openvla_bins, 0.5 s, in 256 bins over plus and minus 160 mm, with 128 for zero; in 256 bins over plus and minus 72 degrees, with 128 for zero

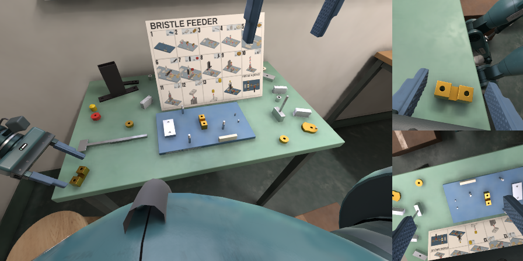R 139 -156 264, 0 64 77, -98 16 -13, 110. L -328 101 446, 71 52 48, -12 76 -64, 72. Base. Head -12 50. Camera 1259, 0 -64 -77

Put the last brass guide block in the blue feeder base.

128 128 128 128 128 128 255 128 140 143 129 128 128 166 128 128 128 128 128
